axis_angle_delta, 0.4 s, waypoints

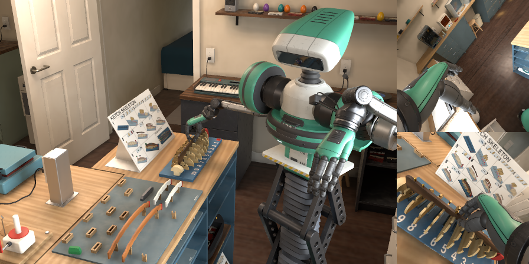R -36 -677 106, 11 -1 -99, 63 -78 8, 4, tips 15 39 124, 21 60 126, 3 57 124, -10 40 64, -21 39 58. L 370 335 486, -1 0 -100, -99 -16 1, 96, tips 15 12 123, 21 -106 124, 4 -106 125, -12 -107 122, -28 -104 102. Base. Camera 1248 894 1074, -59 -70 -42, -76 65 -1

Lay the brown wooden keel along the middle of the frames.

right position: 0.0 0.0 0.1; gripper: 0.3; thumb: 0.0 -0.1 0.0; index: 0.0 0.0 -0.1; middle: 0.0 0.0 -0.1; ring: 0.0 0.0 0.0; little: 0.0 0.0 0.0
left position: 0.0 0.0 0.0
